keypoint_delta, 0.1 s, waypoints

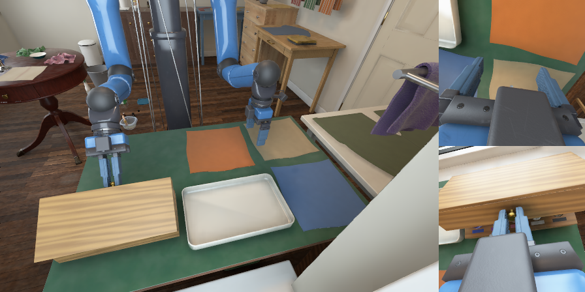R -269 434 331, 19 66 -73, -97 0 -25, 16. L 145 457 581, 0 100 0, -25 0 97, 94. Base. Camera 569, 2 67 74, 100 -3 0

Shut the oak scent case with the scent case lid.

R501508500492509507502509510 L500500499500500501501500501 B500500500
